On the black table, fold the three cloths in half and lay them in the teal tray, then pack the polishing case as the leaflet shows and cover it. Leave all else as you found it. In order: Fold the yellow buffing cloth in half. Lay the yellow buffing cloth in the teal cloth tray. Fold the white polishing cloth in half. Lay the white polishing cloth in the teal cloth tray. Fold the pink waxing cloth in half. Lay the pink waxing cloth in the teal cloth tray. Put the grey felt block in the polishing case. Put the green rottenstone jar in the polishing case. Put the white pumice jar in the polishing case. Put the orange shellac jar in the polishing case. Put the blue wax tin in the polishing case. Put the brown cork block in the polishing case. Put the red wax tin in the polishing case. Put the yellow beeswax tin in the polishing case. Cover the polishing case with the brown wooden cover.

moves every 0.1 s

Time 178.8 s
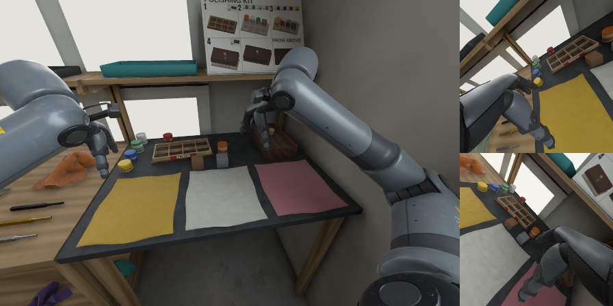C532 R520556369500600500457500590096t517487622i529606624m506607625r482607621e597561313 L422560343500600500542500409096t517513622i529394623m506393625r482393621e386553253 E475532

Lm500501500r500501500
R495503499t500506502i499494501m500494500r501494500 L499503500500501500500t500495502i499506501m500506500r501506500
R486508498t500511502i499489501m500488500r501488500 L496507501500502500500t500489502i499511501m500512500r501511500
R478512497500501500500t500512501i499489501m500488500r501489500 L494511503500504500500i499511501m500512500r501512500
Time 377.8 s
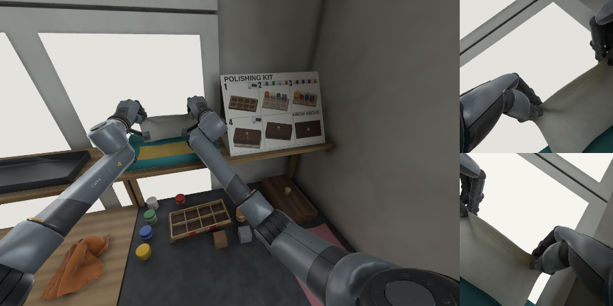C532 R461556423465556575476417551000t516538625i524551625m506555626r487548621e531597315 L418556411492556582505583444000t516461624i524448625m506448625r487453621e412574273 E475532

R504510482498500499500 L504510482497500500500
R505510481497500498500 L505510481496500500500
R505510483495500498500 L505510483495500500500
R505509485493500497500e511504499 L504510485493500499500
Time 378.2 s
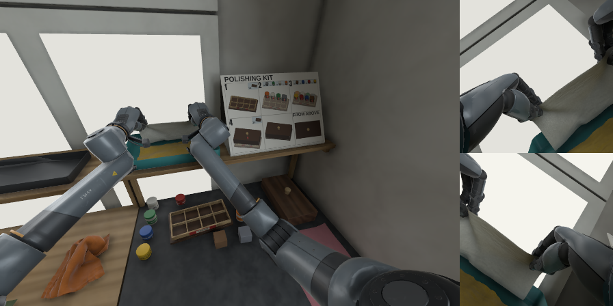C532 R463561415466562571474421556000t516538625i524551625m506555626r487548621e534602313 L420560403493561579506579439000t516460624i524448625m506448625r487453621e405576268 E475532

R504509485491500496500 L504509486491500499500
R504509486490500495500 L504508486489500499500
R503508486490500495500 L504508486488500499500
R503507487491500495500 L504508487489500499500
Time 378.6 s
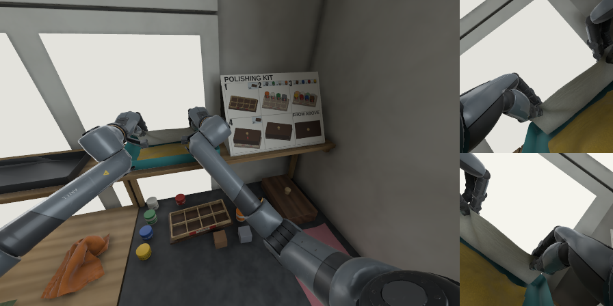C532 R465565409471573562469432566000t516538625i524551625m506555626r487548621e537602313 L422565397494573568507568427000t516460624i524448625m506448625r487453621e399571264 E475532

R503507489491500496500 L504507488490500499500
R503507491491500496500 L503507490490500499500
R503507492491500496500 L502506491490500500500
R502506492491500496500 L502506492491500500500
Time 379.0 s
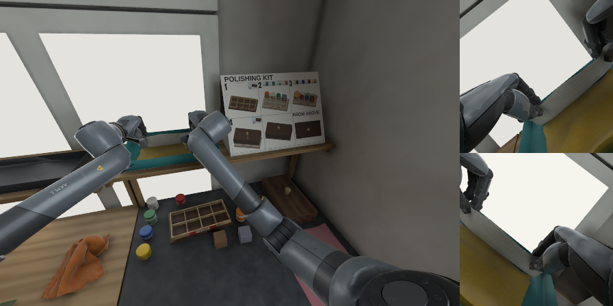C532 R466569404475582552465443574000t515538625i524551625m506555626r487548621e537602313 L423568392494582557508557418000t516460624i524448625m506448625r487453621e396566263 E475532

R502506492492500496500 L502506492491500499500
R502506492492500496500 L502505493491500499500
R502506493492500496500 L503505493491500499500e498486501
R502505494492500496500 L503505494492500499500e499489501
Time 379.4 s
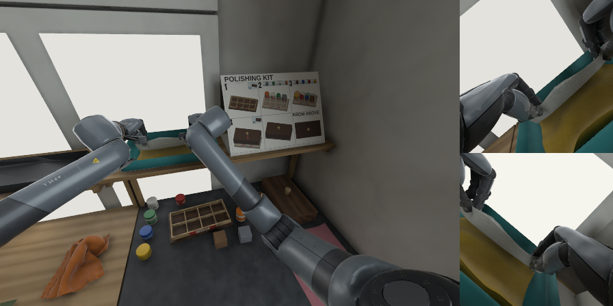C532 R467571401480589542462454580000t515538625i524551625m506555626r487548621e535600315 L424571389496589546508546412000t516460624i524448625m506448625r487453621e395562263 E475532

R502505494493500496500 L502505494492500499500
R501505494493500497500 L502505494492500499500
R501505494493500497500 L501504494493500500500
R501504494494500497500 L501504495493500500500
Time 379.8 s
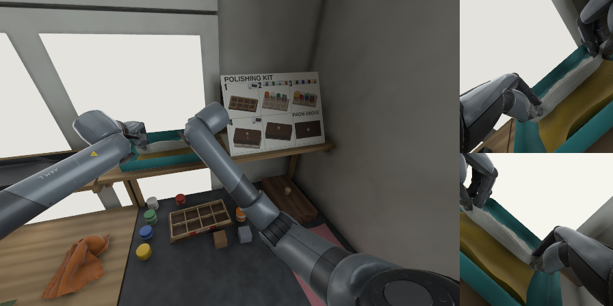C532 R468574398485593532460464585000t515538625i524551625m506555626r487548621e534598316 L425574386496593536509536407000t516460624i524448625m506448625r487453621e395559264 E475532

R501504495494500497500 L502504495493500499500
R501504496495500497500 L502503495494500499500
R501503496495500498500 L501503496495500500500
L501502498497500500500
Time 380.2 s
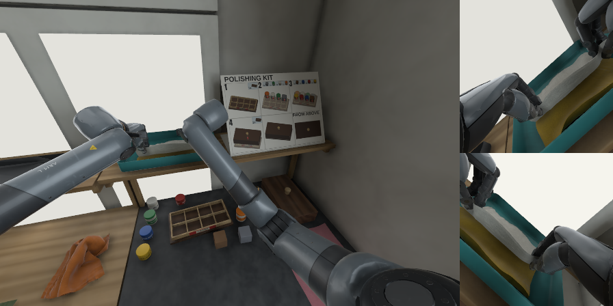C532 R468576396488596525459472587000t515538625i524551625m506555626r487548621e533597316 L425576384497596528509528404000t516460624i524448625m506448625r487453621e396557265 E475532

hold
hold
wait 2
R501501499499500499500 L500500498499500500500
R501502497498500498500 L500501497497500500500
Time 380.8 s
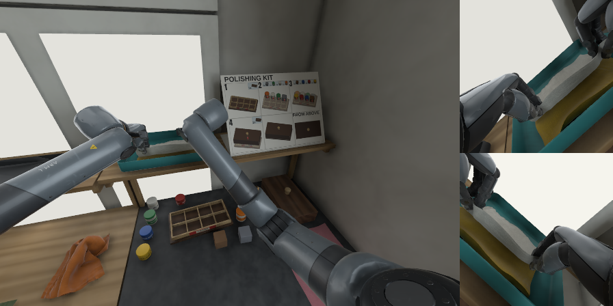C532 R468576396488596524459473587000t515538625i524551625m506555626r487548621e532597316 L426576384497596527509527404000t516460624i524448625m506448625r487453621e396557265 E475532

R501502496497500498500 L500501496496500500500
R502502496497500498500 L501501496496500499500
R502502497497500498500 L501501496497501499500
R501501497497500499500 L501501497497501500500
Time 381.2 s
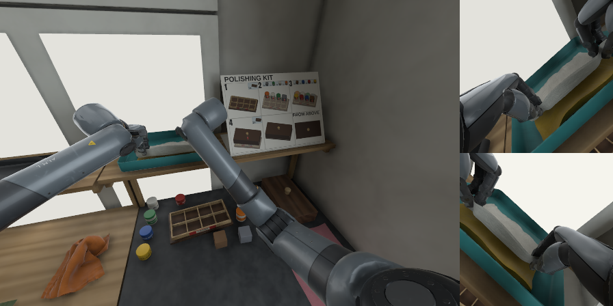C532 R469577394491598520458478588000t515538625i524551625m506555626r487548621e532596317 L426576382498598522509522403000t516460624i524448625m506448625r487453621e396556265 E475532

L500501498
hold
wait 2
Rt505528488i499486494m500491495r500502500 Lt504475489i499516493m500507496r500498500
Rt503513494i500498498m500499497r499508500 Lt503490495i500502499m500499498r499492500
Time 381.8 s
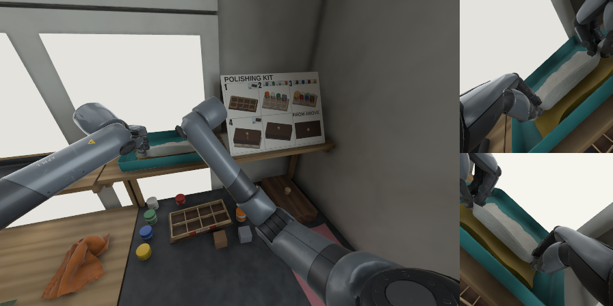C532 R469577394491598519458479589000t515538625i524551625m506555626r487548621e532596317 L426577382498598521508521403000t516460624i524448625m506448625r487452621e396556265 E475532

Rt502495498i501511500m500508498r499515500 Lt501507499i501491500m500488500r499485500
Rt501489499i501514500m500511499r498518501 Lt501513500i501486500m500488500r498482501
Rt501485500i501514499m500510500r499511500 Lt501515501i502484500m500488500r499489500
Rt500491501i501507500 Lt500509500i501492499m500495499
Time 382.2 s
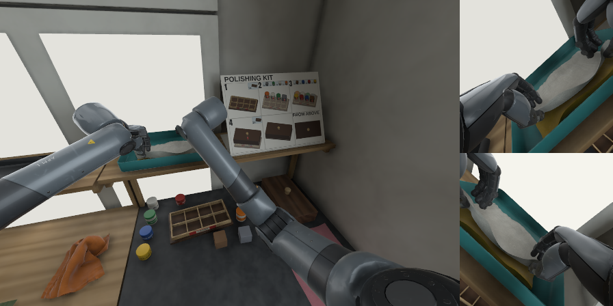C532 R469577394491598519458479589019t517530623i525565625m506565624r486566622e532596317 L426577382498598520508521402019t517471624i525435626m506435625r486434621e396556265 E475532

Rt500497500i500502500m500501500 Lt500502500i500499499m500498500
Lr500499500
hold
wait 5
R501500498497500498500 L500500498497499500500
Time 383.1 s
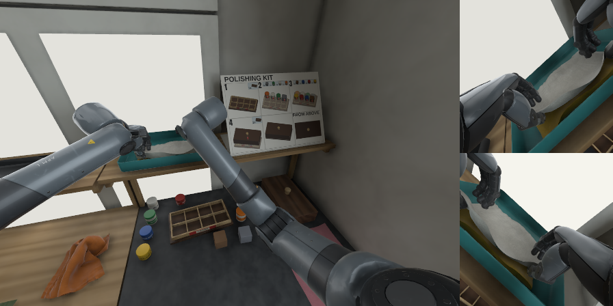C532 R469577394491598519458479589023t517527623i525567625m506567624r486566621e532596317 L426577382498598520508521403023t517473624i525434625m506433625r486433621e396556265 E475532

R501500496493499497500 L501500497493499499500
R501499496492500497500 L502499496491500499500
R501498495492500496500 L503498495491500499500
R502497494494500497500 L502497494494500499500
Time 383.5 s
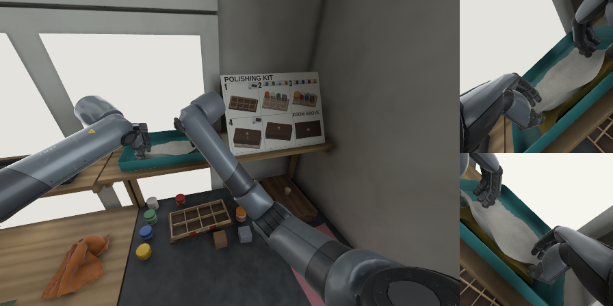C532 R470577391496600508457491590023t517527623i525567625m506566624r486566621e529592319 L427577380499600509509509401023t517473624i525434625m506433625r486433621e399553268 E475532

R502496494496500498500 L502496494496500500500
R501493494 L501492494
R501488494 L502489494
R502486494 L502487493
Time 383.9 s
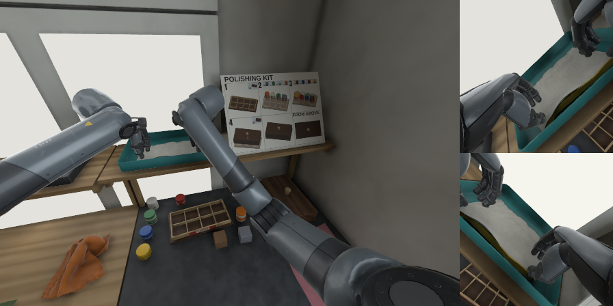C532 R470574389498600505457495590023t517527623i525567625m506566624r486566621e528590320 L427574377499600505509505401023t517473624i525434625m506433625r486433621e399551268 E475532

R502486493 L502485493e497492497
R502486492501500501500 L502486492501500500500e495492495
R502487492503500501500 L503487492503500500500
R503488491503500501500 L502487491503500500500
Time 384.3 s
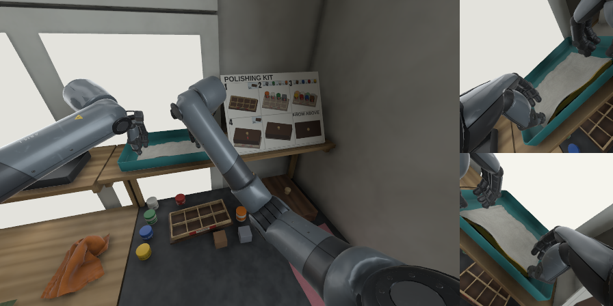C532 R471568386497600507457493590023t517527623i525567625m506566624r486566621e527589320 L428568374499600508509508401023t517473624i525434625m506433625r486433621e396548266 E475532

R503487491503500502500 L502487492503500500500
R502487492504500502500 L502488492504500500500
R502488493504500502500 L502488493505500500500
R502489494504500502500 L502488493505500500500
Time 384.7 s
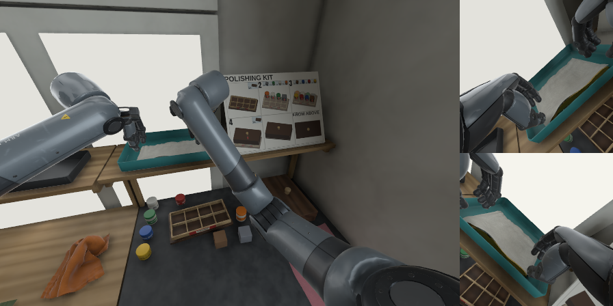C532 R472562383494599512457486589023t517527623i525567625m506566624r486566621e528589320 L429562371499599514509514401023t517473624i525434625m506433625r486433621e394548262 E475532

R502489494504500502500 L502489494504500500500
R502489494504500502500 L501490495504500501500
R502490495504500502500 L501490495505500501500
R501491496504500502500 L501491495505500500500
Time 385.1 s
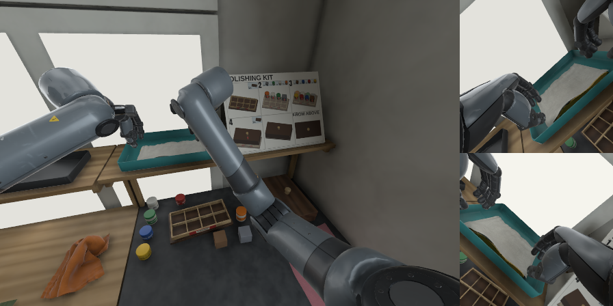C532 R473558380491598518458480588023t517527623i525567625m506566624r486566621e528590320 L430558369498598521509521403023t517473624i525434625m506433625r486433621e391548260 E475532

R500492496504500501500 L501492496504500500500
R500495498
hold
hold
